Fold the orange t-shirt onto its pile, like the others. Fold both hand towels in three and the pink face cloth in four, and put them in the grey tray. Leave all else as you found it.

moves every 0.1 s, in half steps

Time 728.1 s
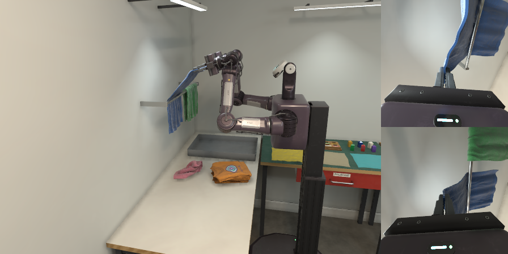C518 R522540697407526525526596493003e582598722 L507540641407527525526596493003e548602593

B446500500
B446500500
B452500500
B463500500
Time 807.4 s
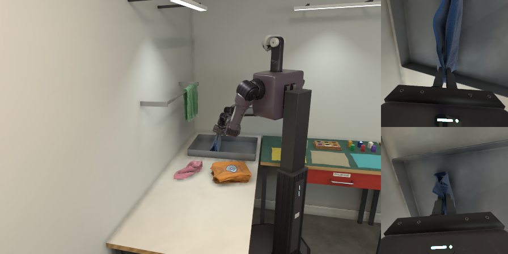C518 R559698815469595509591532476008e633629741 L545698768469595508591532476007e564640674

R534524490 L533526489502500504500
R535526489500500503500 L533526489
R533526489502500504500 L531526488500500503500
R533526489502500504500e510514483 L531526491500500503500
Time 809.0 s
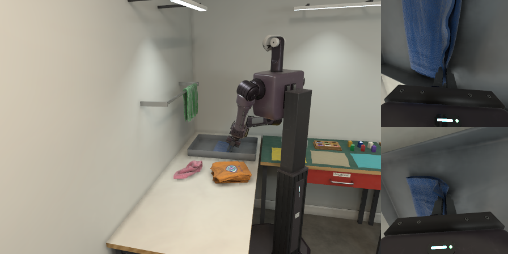C518 R581719809462592511589539476008e646641729 L567719762462592510589539476007e574642673

hold
L500498497
hold
hold
R500496497 L498498496
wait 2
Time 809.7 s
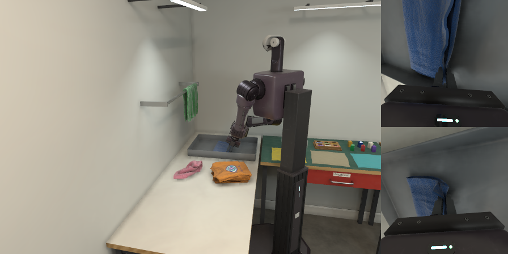C518 R581719809462592511589539476008e646641728 L567719762462592510589539476007e574642673

R500498497
hold
R501502498 L502502497
R501508498 L505508496
R504508498500500500508 L506510495
R505506496 L509506494
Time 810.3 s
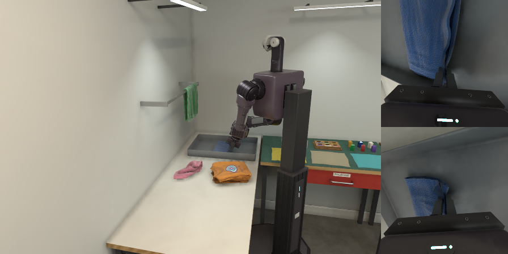C518 R581720809462592511589539476008e646641729 L568720762462592510589539476007e575642673

R505502496500500500510 L509502494500500500506
R508500496500500500505 L506500495
R508498496500500500513 L505500496500500500513
R505498496 L505500496
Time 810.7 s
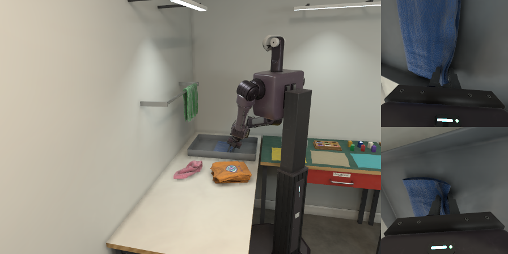C518 R582721809462592510589539476018e647641729 L569721761462592510589539476020e575642673

R505498496500500500510 L505498496502500501508
R508498496 L506498495
R512496494500500500508 L512498494501500498500
R520496492 L520498492
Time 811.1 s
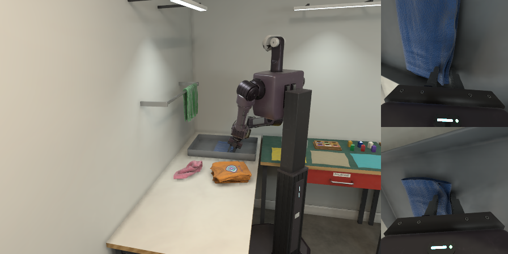C518 R584721808462592510589539476031e648642728 L571721761462592511589539476028e576642673

R527498490 L527496490498500499503
R531496488500500497500 L531496491498500499500
R531492488498500496500 L531492491500500497500
R529488491499500494500 L529488491499500494500
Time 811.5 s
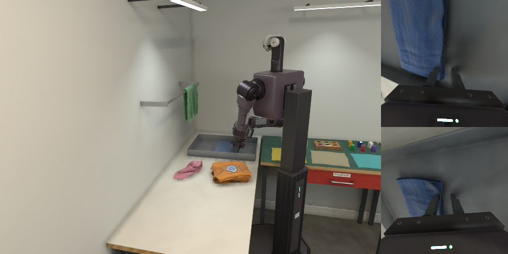C518 R591720807464593510589538475031e651644724 L578720759464593510589538476031e577643672

R523482492497500493503 L521480491499500492500
R516472495497500493500 L515472493499500492500
R511468495499500492500 L509470494497500493503
R505468496 L504468495499502494500
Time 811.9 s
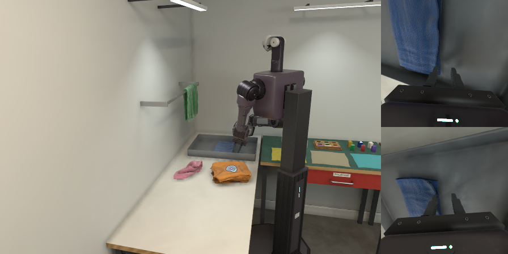C518 R595715806468594508591533475034e653644722 L581716758468594509591533475031e577643671

R500466497499502494500 L497466498499502494500
R495466496499504494500 L492468497498502496500
R492468497 L490468497498502496500
R490470497498502496500 L487470498500502497500
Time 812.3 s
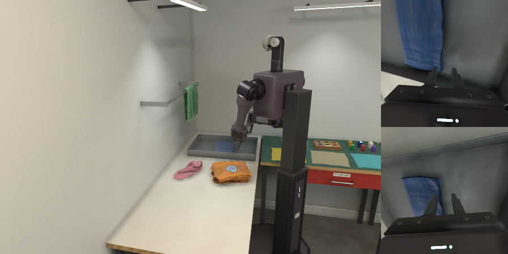C518 R594708805472596508592529473034e653645722 L580708758473596508592528473034e573643669

R487470498498502496500 L484470498500502497500
R488470499500502497500 L480472498500502497500
R490474497500502497503 L484474498500502497500
R491480499 L490480497
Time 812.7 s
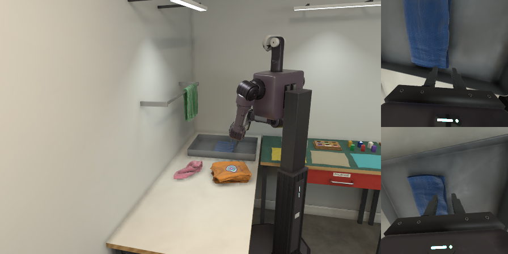C518 R592702806475596508592526471034e652644723 L577702758475596508592526471034e570643668

R497488498 L491488499500502500500
R500494497
R500496497
R500498497
hold
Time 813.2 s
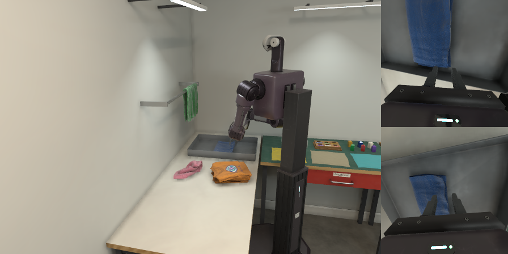C518 R591700806475597508592526471037e652644724 L576701758475597508592526470034e570643668

hold
hold
B500499504
B498498516
B495496533
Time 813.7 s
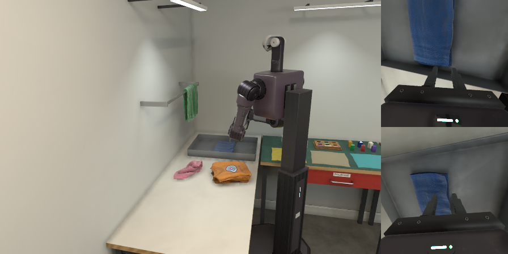C518 R587701804475597507593526474037e651644724 L573701756475597507593526474034e570643666

B493494548
B492492559
L501496496 B491491564
B491491565
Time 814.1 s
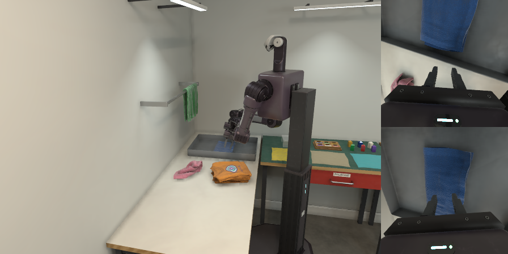C518 R567700792474597502596526491037e645644725 L563700742474597503596526491034e575643654

B492492560
B494493551
B495495538
B497498521
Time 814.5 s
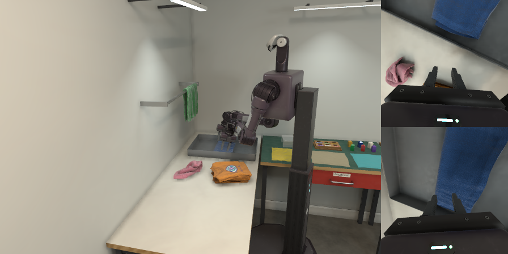C518 R554700781474597499596526504037e640644725 L556700731474597499596526504034e582643644

hold
hold
hold
hold
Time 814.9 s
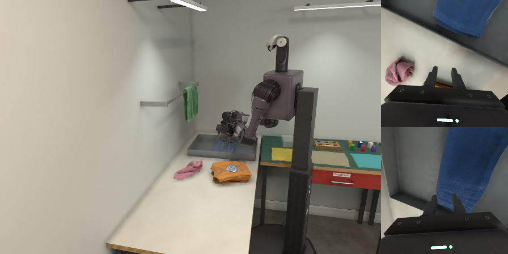C518 R553700780474597498596526505037e639644725 L556700730474597499596526505034e582643643

hold
R494494494501504504500 L482494495501504504500
R484490494502510511500 L458490491502510511500
R473484492502518518500 L436484490502518518500
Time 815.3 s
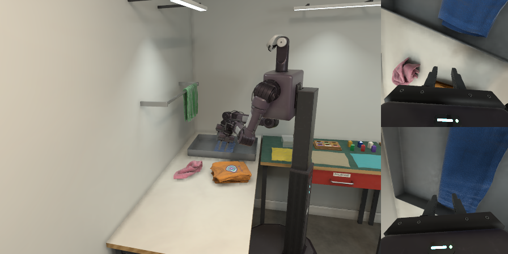C518 R551699779469595501595531500037e639644723 L550699729468595501595532500034e580643642

R466478489503522522500 L420480488503522522500
R465476490504524524500e510504486 L417476487503522522500
R466474492504524524500e514504496 L420474488504522524500
R467474493503524522500e514504496 L428474492504524524500
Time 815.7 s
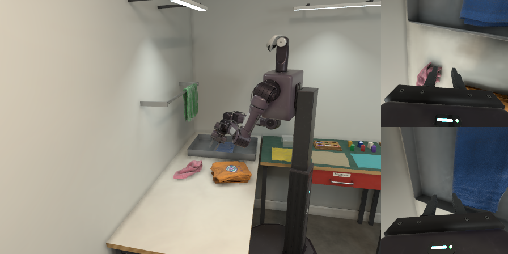C518 R543694778453588510586548484037e642645719 L531694727453588510586548485034e572642635

R465470494504522524500e510502493 L435472495504524524500
R468470495506518527500e513504494 L438470497505518526500
R469468497507514529500e518504498 L444470499507512529500
R469468497510508529500 L450466500510510529500
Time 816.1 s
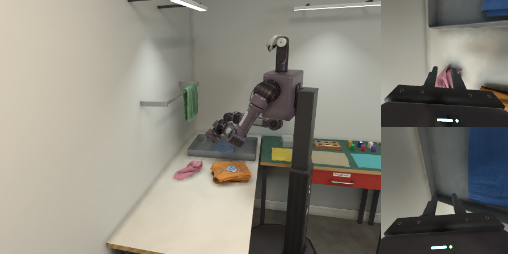C518 R535687777438576521572565477037e646646718 L518688727438576520572565477034e564638629

R467464498511506531500 L451464501511508531500
R468464499511506531500 L453464502511506531500
R469460501511506531500e507502500 L456462503511506531500
R471460500511506531500e513504508 L462460501511506531500
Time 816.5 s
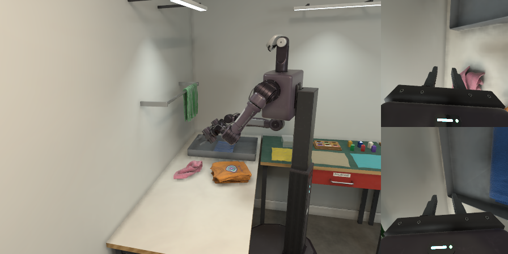C518 R527679777424557529554582480037e648646716 L507680727424557530554582480034e555632626

R477462501513506530500e509502503 L469462501511506531500
R481464500513506530500e505500497 L477462501513504530500
R484464498512504533500e503500493 L481464500514502532500
R486464500512502533500 L484464501512502533500
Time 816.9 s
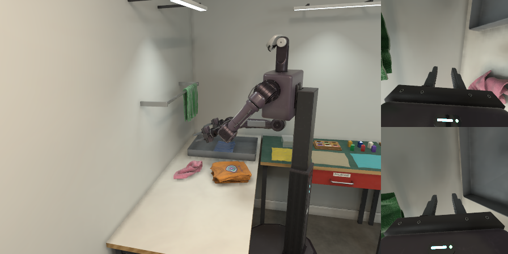C518 R523672777414535537532594487037e651647715 L502672728414534537532594487034e550628627

R487466502513500530500 L486464500513500530500
R488466501513500530500 L488464501513500530500
R490464499514500532500 L491466501514500532500
R493466500514500532500 L493466500514500532500
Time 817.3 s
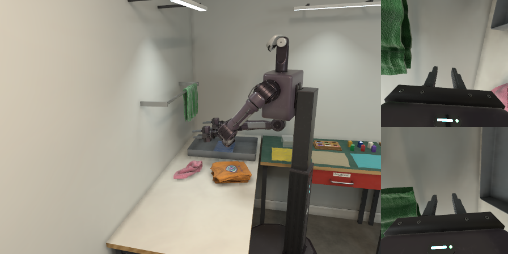C518 R520664777408510539509600496037e651647715 L499664728408510539509600497034e551629632

R494466499513500530500 L496466501513500530500e521514525
R497472499511500524500 L500472500509500525500e523516521
R500480500508500519500 L501482497507498517500e517512515
L501490497504500509500e509506511
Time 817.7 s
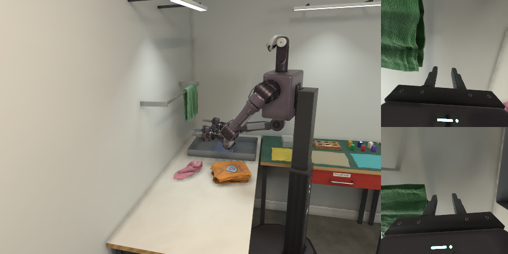C518 R519659777408492539492600503037e650647717 L498659728408492539492600503034e555631636

R502496499 L502496499502500503500
hold
R502498499
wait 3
R504498499 L504498499
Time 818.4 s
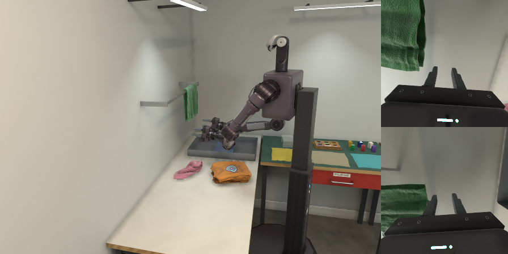C518 R519659777408492539492600503037e650647717 L498659728408491539492600504034e556632636

hold
hold
L502498499
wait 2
Re493506500 L502496499e497504499
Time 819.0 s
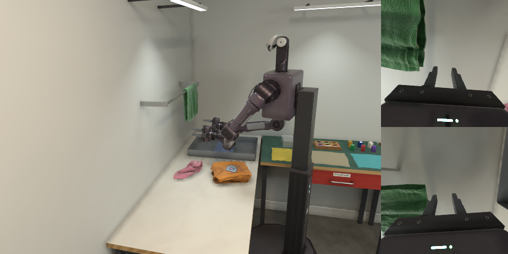C518 R519659777408492539492600503037e650647717 L498659728408491539492600504034e556632636

Re494512499 Le493508497
R502496499e497518499 Le491512497
Re497522499 Le489516495
Re497528499 L502496499e488520493
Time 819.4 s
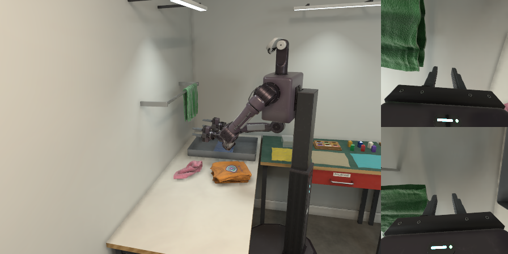C518 R519659777408492539492600503037e650650716 L498659728408491539492600504034e554634635

Re497532499 Le487522494
Re497534499 Le487524494
Re497536499 Le486526493
Re494538499 Le486528493
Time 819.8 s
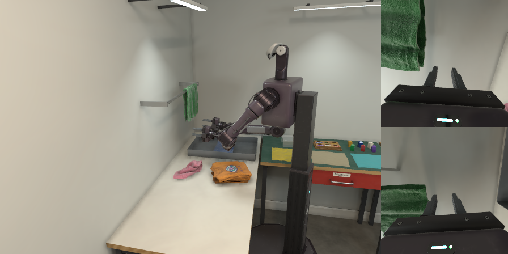C518 R519659777408492539492600503037e650658715 L498659728408491539492600503034e551640633

Re494540499 Le485528495
Re496540501 Le485528495
Re494540502 Le488528496
Re493538500 Le489528498
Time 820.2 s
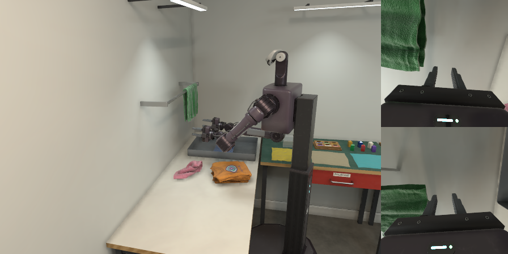C518 R519659777408492539492600503037e650667715 L498659728408491539492600504034e548646632

Re491538501 Le489528498
R502498499e492536503 Le489526498
Re492532503 Le492524498
Re492526503 Le493520500
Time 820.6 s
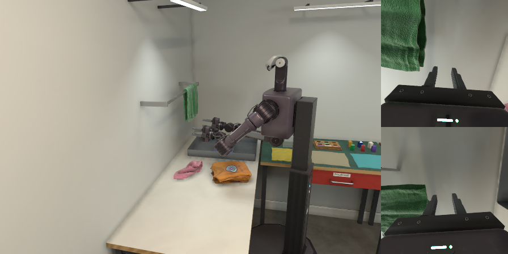C518 R519659777408492539492600503037e649675714 L498659728408491539492600503034e546652631

Re492520503 Le496514501
L502500499
R502500499e494508502 Le498506501
hold
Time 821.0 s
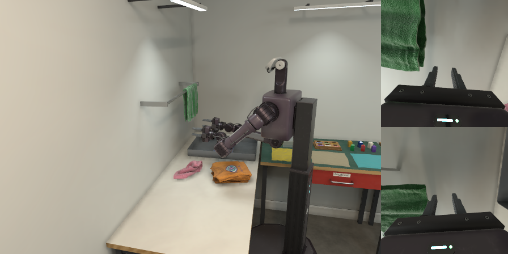C518 R519659777408492539492600503037e649678714 L498659728408491539492600504034e545654631

hold
hold
hold
R502496499503498508500 L504496499502500506500
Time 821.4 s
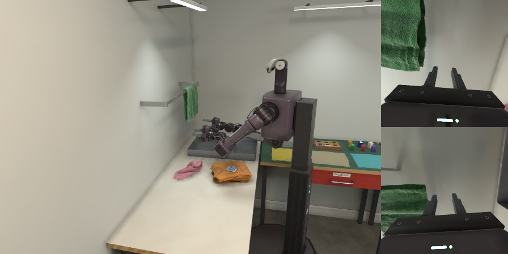C518 R519659777408491539491600503037e649679714 L498659728408491539491600504034e545655631

R498494501505498516500 L503492501504498514500e513514508
R497492502509498521500 L502488499508498523500e527528511
R494488502510496527500 L502486499512496528500e535534513
R494486502511496531500 L503484498511496531500e537532516
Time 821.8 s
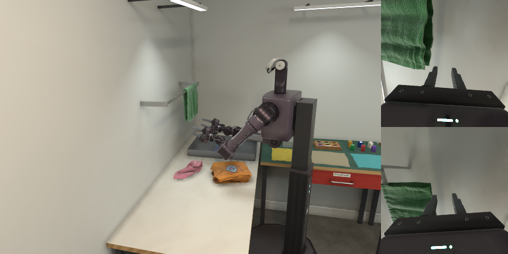C518 R517657778411472535474596510037e648679717 L498656728411472535473596510034e550660633

R494486502511496531500 L503484498511496531500e538528521
R494488502511494531500 L502484499511496531500e537526523
R494486502511494531500 L502484499511496531500e539524530
R493486500513496530500 L502484499513496530500e539518534
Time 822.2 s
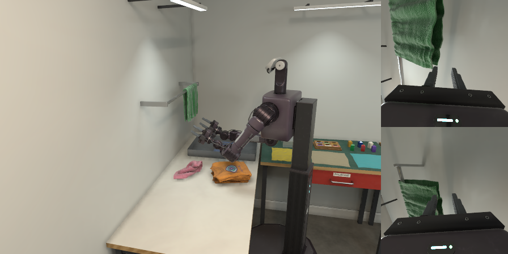C518 R515654778419449529451586516037e642677723 L498653728419449529451586516034e558666638

R493486500513496530500 L502484496513498530500e539514541
R494486502511496531500 L502484496511498531500e542512549
R494486502510496529500 L503484498510496529500e544508560
R496488501509496525500 L503486498508496523500e539500558
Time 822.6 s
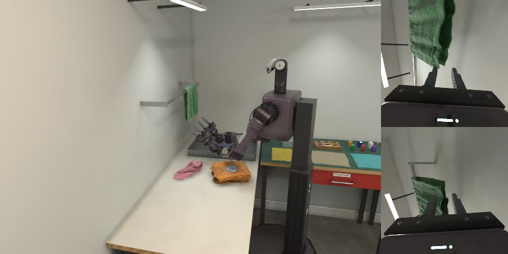C518 R513652779432430521433571521037e633673731 L498650728432430522433571522034e567668648

R499490498507498517500 L503492498505498516500e528496546
R501494497504498509500 L503496498504500509500
hold
R503496498500500500500
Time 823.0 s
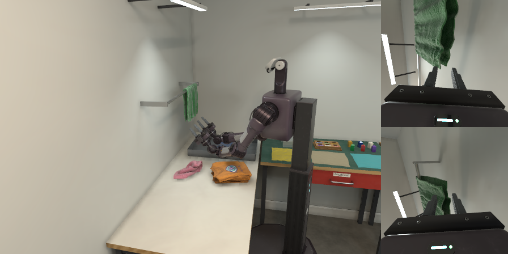C518 R513651779436425519428566522037e629670735 L498650728437426521429567523034e571668654

L502496496
hold
L501496497
R497492499501500502500 L499490498501500502500
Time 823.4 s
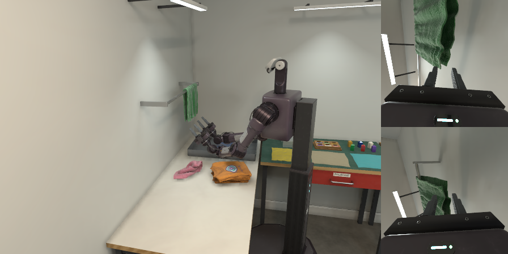C518 R513651779436425519428566522037e629671734 L498649728437425521429567523034e571668654

R493482500502500506500 L496480498502500506500
R490472499503500512500 L494470499504500509500e503494515
R488464501504502514500 L492464498503500512500e505494518
R491460501503502512500 L493462497503500508500e498496511
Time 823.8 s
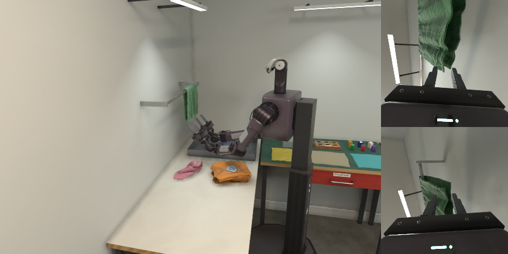C518 R510645780443420518423559524037e624667737 L495643728442421519425561524034e571667656

R493460500503500508500 L496462498502500506500e496498498
R494460499502500506500 L496460498e494502492
R494460499 L496460498e493502490
R496470501 L497468499e496500493
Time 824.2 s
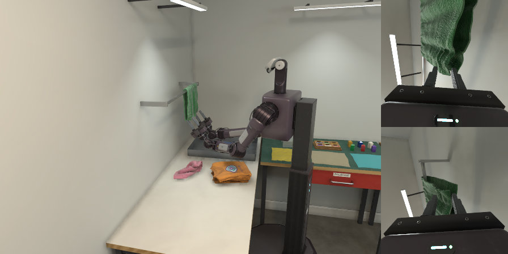C518 R508637780446417517421556524037e620664737 L494635728444419518423559525034e569667653

R497478499 L499478498e496502498
L501486497
hold
R503498498500500500497 L502498499
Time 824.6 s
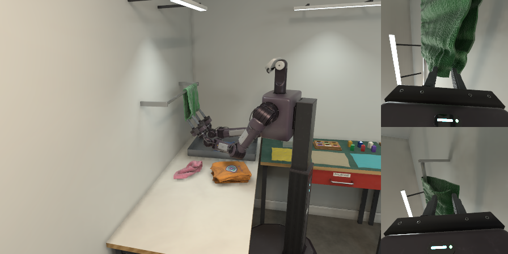C518 R508635780446417517421556524037e620664737 L494633728444420519423559525034e569668651

R503498498500500500509
hold
hold
hold
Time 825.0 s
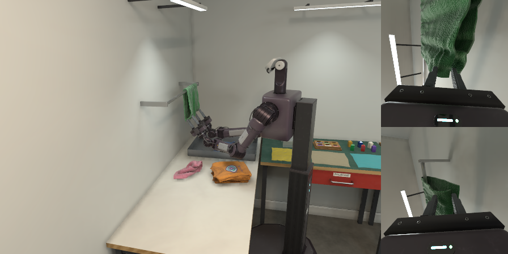C518 R508635780446417517421556524036e620665737 L494633728444420519423559525034e569668651

hold
hold
hold
hold
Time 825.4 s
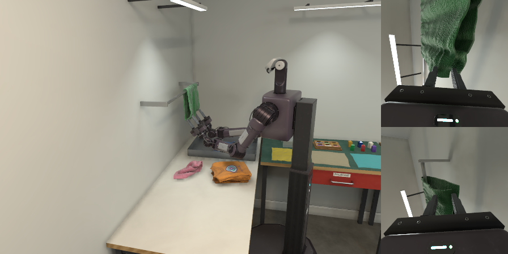C518 R508635780446417517421556524036e620665737 L494633728444420519423559525034e569668651

hold
hold
R504502499 L503502498
R504506499 L503508498
R503512498 L502512499501498502500e519500521
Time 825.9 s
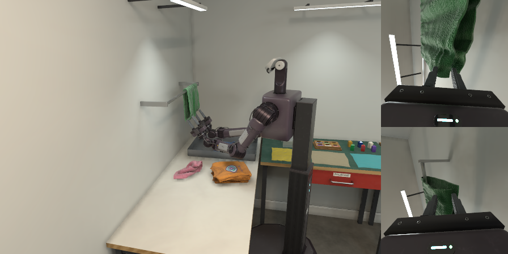C518 R508636780446417517421556524036e620665737 L494634728444420519423559525034e569668652

R503516498501498502500 L501516497e521500525
R503518501 L503520498
R503516501 L503518498
R503512498 L501514497
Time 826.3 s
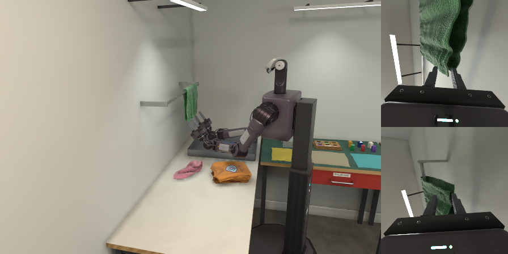C518 R508640781446417516421556524036e619663739 L494639729444419518423559524034e573668655

R504508495 L502510496
L503502498
hold
hold
